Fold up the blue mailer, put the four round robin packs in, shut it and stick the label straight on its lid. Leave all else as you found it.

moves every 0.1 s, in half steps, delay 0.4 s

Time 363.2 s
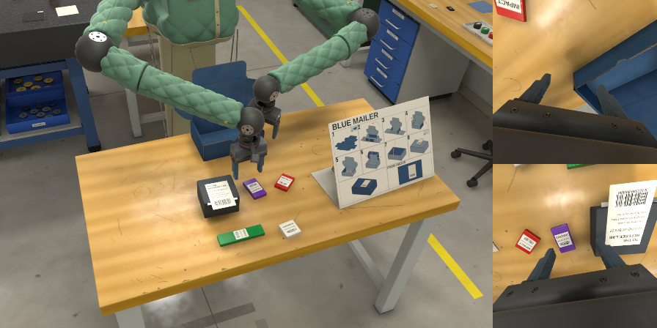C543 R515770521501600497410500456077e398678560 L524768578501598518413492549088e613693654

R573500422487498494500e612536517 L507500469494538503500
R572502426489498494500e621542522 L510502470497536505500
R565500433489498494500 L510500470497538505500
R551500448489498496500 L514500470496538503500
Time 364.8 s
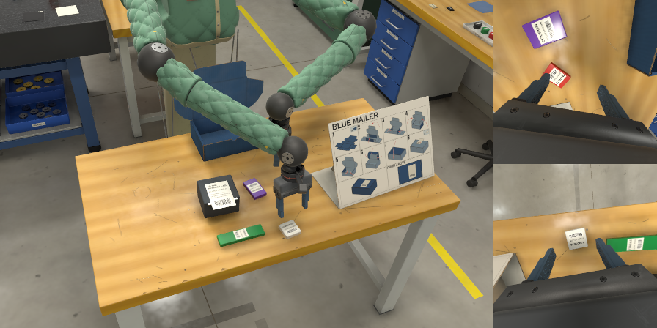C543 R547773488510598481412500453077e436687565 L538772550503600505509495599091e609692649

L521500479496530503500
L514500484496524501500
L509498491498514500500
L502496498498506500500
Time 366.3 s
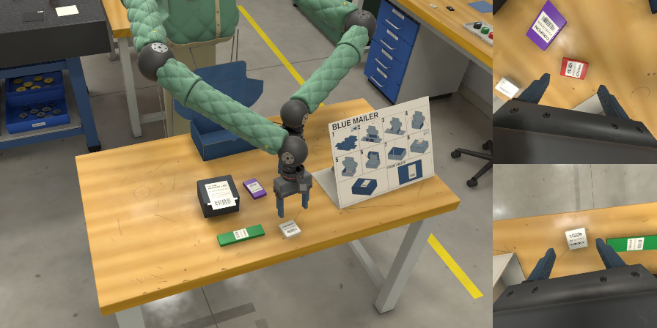C543 R547773488510598481412500453077e436687565 L545773542500600500547500588091e609692649

R496558499500502500500 L496560499
R496584501e555570526 L496586499e469552480
R496590501e559572531 L498594498e471554482
R496568501e553562528 L496572501e472546486
R496536503 L497540505e478532487
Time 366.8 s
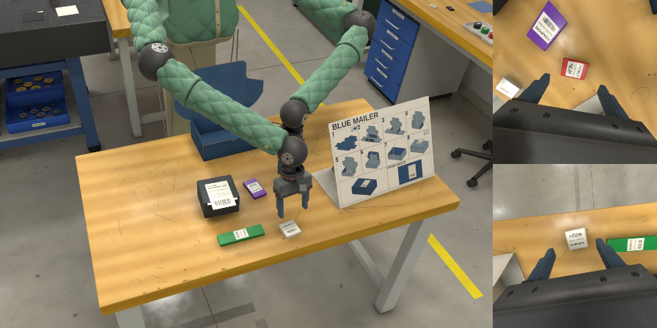C543 R547779488510598482411500453077e438691566 L545779541500600500547500588091e608696648

R495510505 L497512505
hold
hold
R498496500500500500472 L498498498500500500473
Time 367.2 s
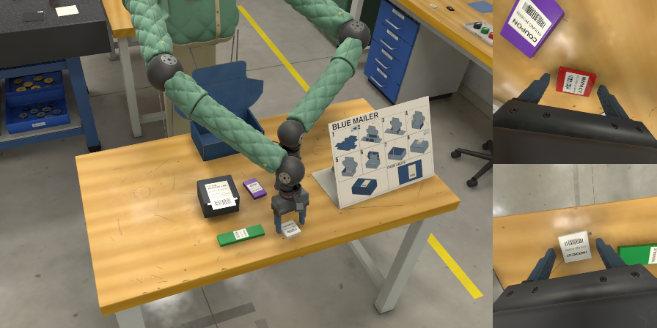C543 R547794487509598482411500454077e442699569 L545794541500600501547500588091e605703647

hold
hold
L498496502
hold
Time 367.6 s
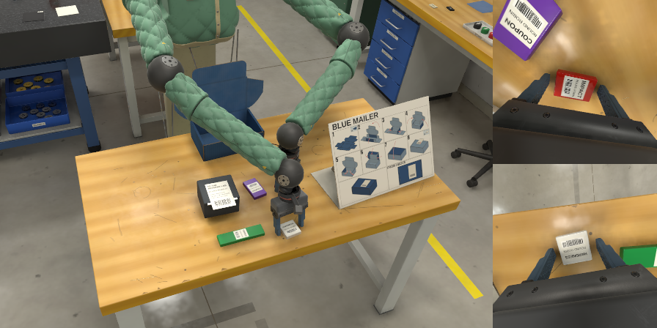C543 R547795488509598481411500454077e442700569 L545795541500600500547500588091e605703647

hold
R496494503500500500493 L498494502500500500493
hold
R498490502 L498490500
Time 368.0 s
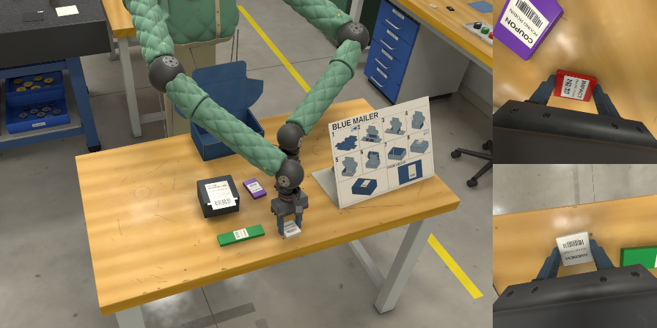C543 R547796488509598482411500454054e442700569 L545796541500600500547500588070e605703647

R498464502 L498468500
R496434503 L496440503
R489410508500496498500 L495414505500498500500
R485404521500490498500e480460489 L491404509500494500500e505464493
R471416535500480500500 L484416525502482500500e506468499
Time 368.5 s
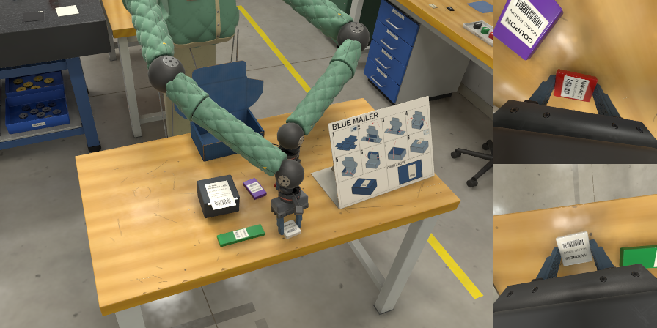C543 R547793488509598482411500454054e442698568 L545794541500600500547500588069e605702648

R457442553500470500500 L474440540502472500500e507482503
R449472560502464500500 L469466549500466500500
R449488562502464500500 L469480547500464500500
R453496562502464502500 L471490547502466500500
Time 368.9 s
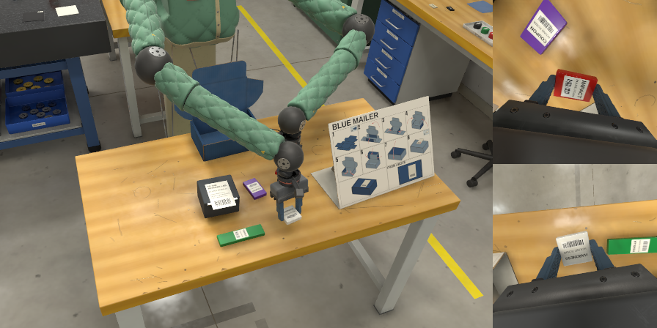C543 R544775491511598482415500447054e430686563 L543776544500600500542500591069e609693649

R451496562500462502500e443504497 L469492547502466500500
R451496564500462500500e447506496 L471492549500466500500
R451494564502464500500e445506498 L471492549500466500500e503508506
R449496564502464500500e448510502 L469492551500464500500e500506502
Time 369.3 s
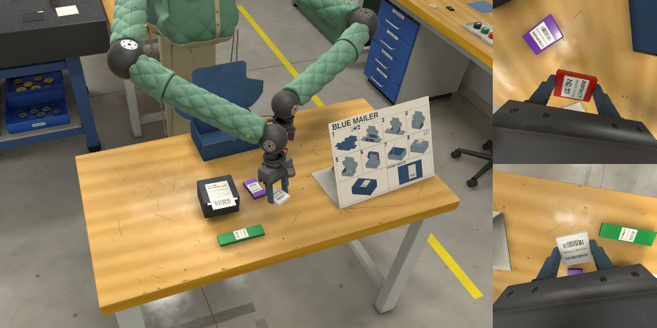C543 R533771504515598485432500427054e411683560 L537771554500600500517500599069e613692653

R451494562500464500500e452508501 L469490547500466500500e501508504
R447498565500462502500e452510503 L469496549500466500500e501516504
R451496564502462500500e454508505 L471494547500466500500e503514506
R453494562502464500500 L476492542502470500500e498512500
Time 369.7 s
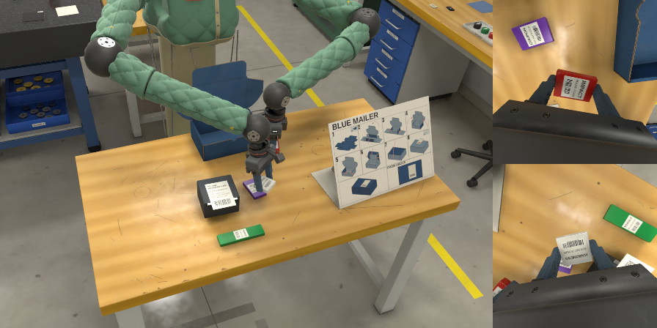C543 R523770517519598490454500411054e396680560 L531770564500600500491500600069e615692656

R451494564500464500500 L481494535502476502500e498510500
R449494564500464500500 L487494522500486502500
R451494564502464500500
R451494564502464502500
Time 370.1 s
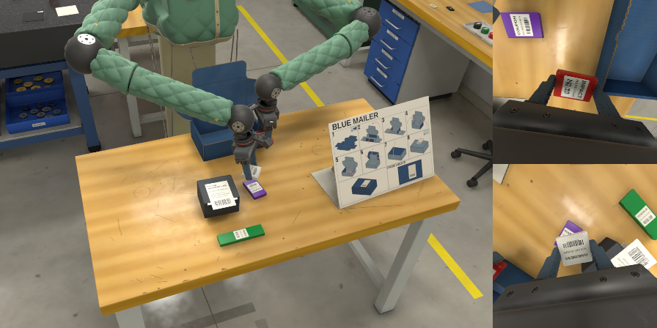C543 R512770530521598496480500402054e382679561 L524769573500600500467500594069e616694658

R453494562500464502500e467500507
R451494562500464500500
R453492562500464500500
R457492553500470500500
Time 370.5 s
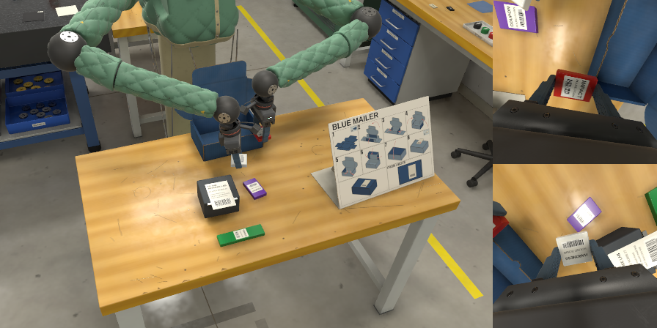C543 R502770544521598502507500400054e370679563 L523769576499600500461500592069e617694659

R468496541500478502500
R482498527500486502500
R494498513500494500500
L502498502
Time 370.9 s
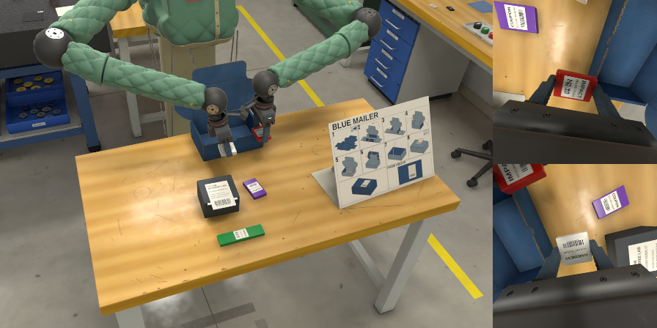C543 R491769557520598507534499406054e360678566 L523769576499600500461500592069e617695659

R500496502
hold
hold
hold
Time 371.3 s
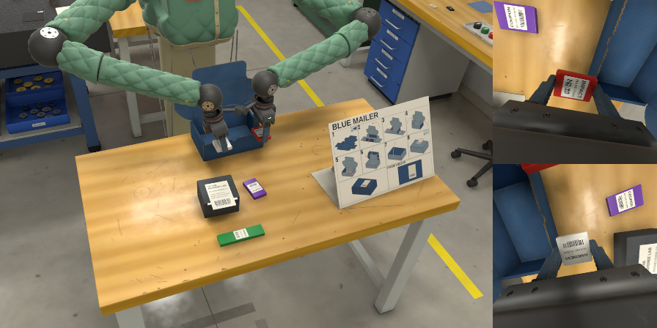C543 R489769559520598508538500408054e357679566 L523769576499600500461499592069e617695658

hold
hold
R503494504 L503496504
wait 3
R487500532
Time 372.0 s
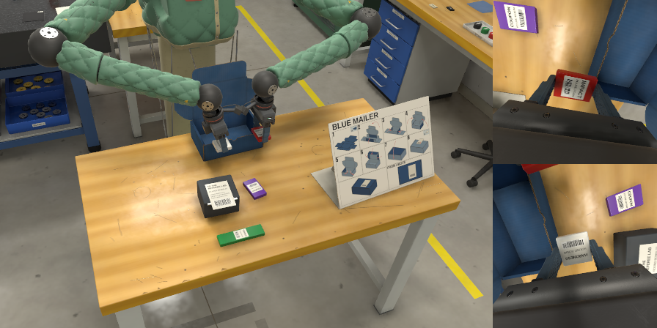C543 R489769559520598508538500408054e357679566 L523769576499600500461499592069e617695659

R473504565
R465506588500498500500e479512509
R460512599e477510510 L501496504
R467536588e487520506
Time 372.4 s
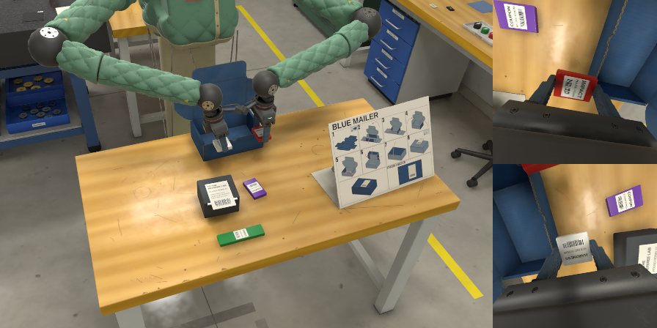C543 R487769564520598508538500408054e356679567 L523769576499600500461499592069e617695659

R474564567502500502500
R487586536
R496596515
R501574504
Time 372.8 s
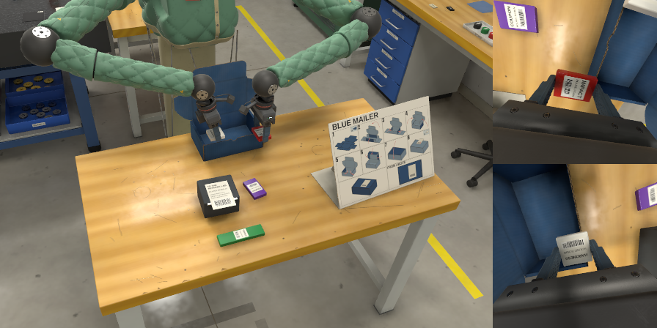C543 R480774580520598508539499408054e349681569 L523769576499600500461500592069e617695659

R500544502498500500510e517522495
R500516502498500500509
hold
hold
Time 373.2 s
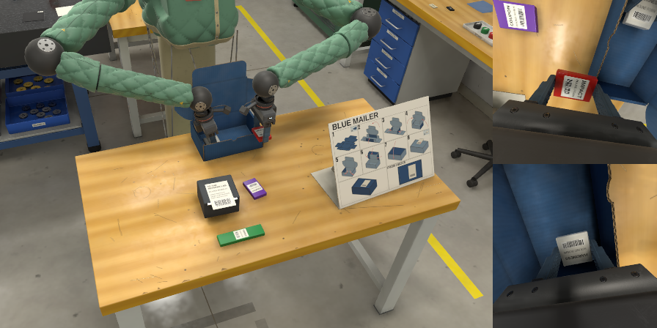C543 R478792585519598509539501408054e351691569 L523769576499600500461499592069e617695659

R500492502
R500468502
R500438502
R500412502
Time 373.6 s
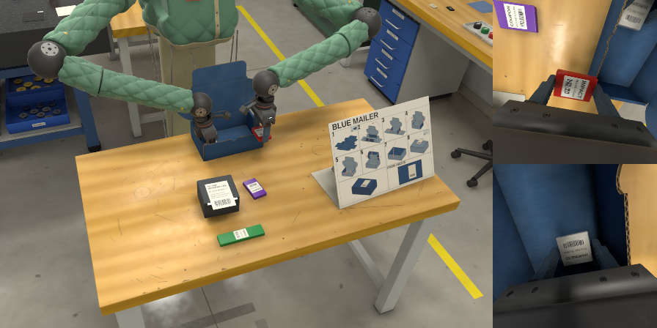C543 R478795585519598508539500408063e352692569 L523769576499600500461500592069e617695659

R503402495e496456499
R511420468e505462495
R522442434e517474491 L499498506
R527470413e526486488 L487500522
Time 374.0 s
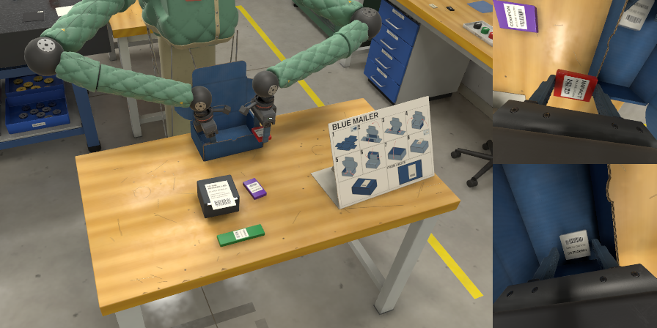C543 R478781584519598508539500408063e349687570 L523769576499600500461499592069e617695659

R530484404e536498486 L474502544
R530490404500500498500e536502486 L463504564
R530492402e540508486 L455504578
R528498403500500498500e544514485 L454514582
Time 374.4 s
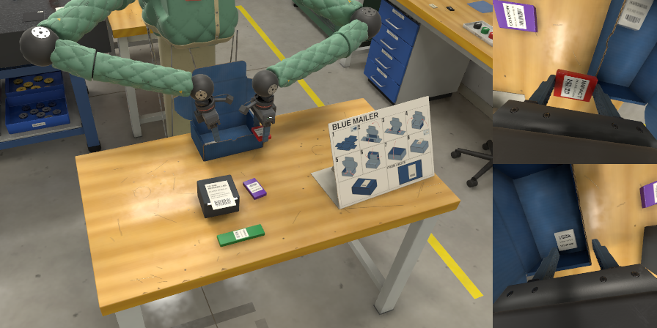C543 R482771572519598508539500408063e351679569 L522769578499600500461500592069e617695659

R527496401501500496500e548512485 L457520573
R529500400501500494500 L471550551
R528502403501502494500 L487576524
R530502402e558524485 L497582509e486542500
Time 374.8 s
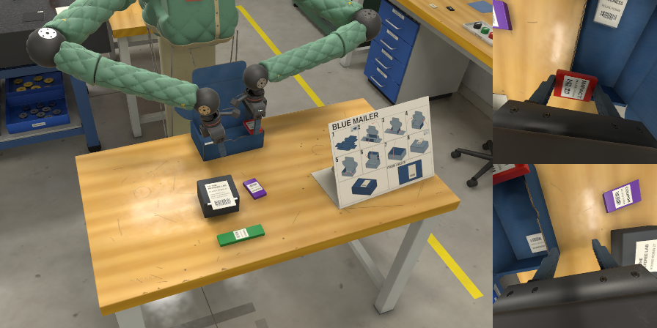C543 R488770550520598509539501408063e358680566 L513771593499600500461500592069e618697660

R527504401499500496500e563524486 L501578504
R530500402499500494500e569522486 L502552502
R528502403501502494500 L499532504500500500510
R528500405 L500510502500500498509
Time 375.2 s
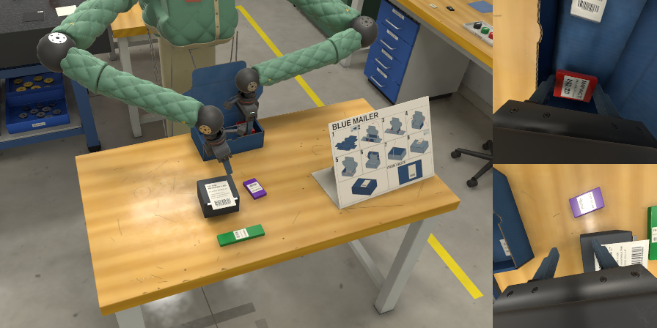C543 R494771528524597511539501408063e366683564 L509786599499600501461499592069e616706661

R528500403499500496500e588532491 L500494502
R527500401499500494500e596530491 L501466504
R528502403501502494500e606534494 L500434502
R524502419 L502408500
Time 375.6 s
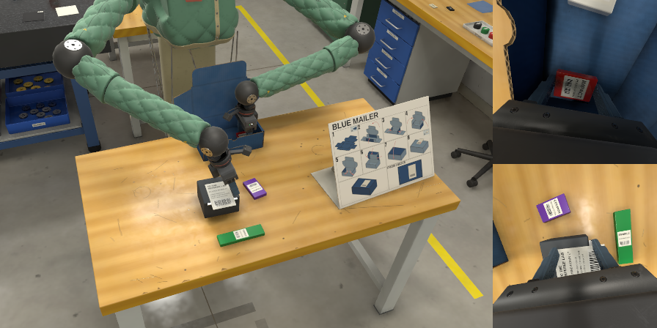C543 R501771507527595513538501408063e378687562 L509795599500600500461499592079e615711661

R520498434500500498500 L505396493
R511498464 L516420461
L530450429e494474485
L536470405500500502500e486478478
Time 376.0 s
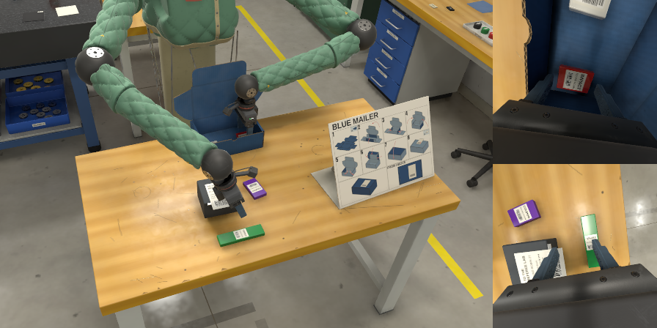C543 R507772486531594514538501408063e395691560 L509783599500600500461500592078e616704660

L535484398498498502511
L528494395495498507500
L522498391492496513525
L510502391491494520500e474526478
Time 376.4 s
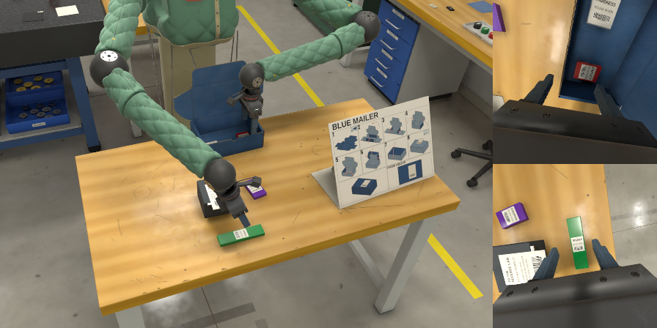C543 R508772481531594514538501408063e401693561 L514770585499600501461499592078e616696658

L500504391487492522504e467532473
L495506387486492524500e463540471
L495508389487492524500e459546470
L498506405489494522500e462540473
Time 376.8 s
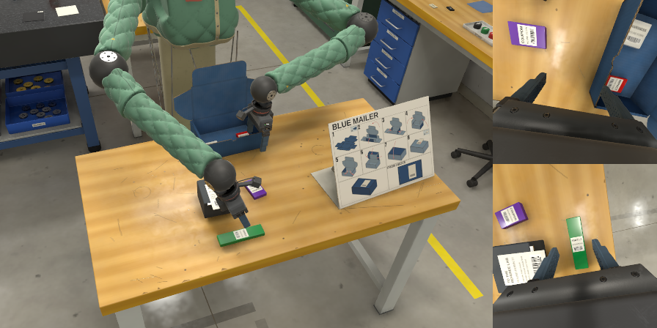C543 R508773481531594514538501408063e401693561 L519770562490599497458499591103e612698654

L497504426491494518500
L497500456492496511500
L498500484
hold
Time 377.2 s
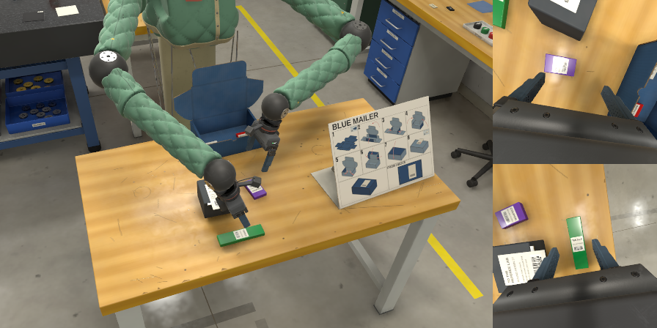C543 R508773481531594514538501408063e400693561 L518772539474596488454498589107e606705649

hold
hold
hold
R498526500500502500500 L500528500500498500500
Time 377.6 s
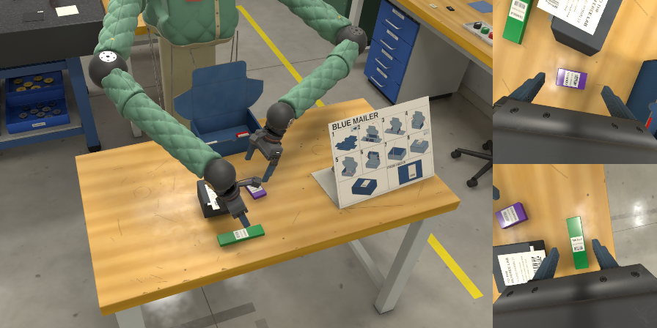C543 R508773481531594514538501408063e400693560 L518772532469594484453499588107e604707647

R498558500500504500500 L500560500500496500500
R498588500500506500500e552560512 L500588502500496500500
R500590500e557560514 L502590502e471550494
R500570502e555554514 L502572502e473540494
R499538504498500500500 L500538502e479528493
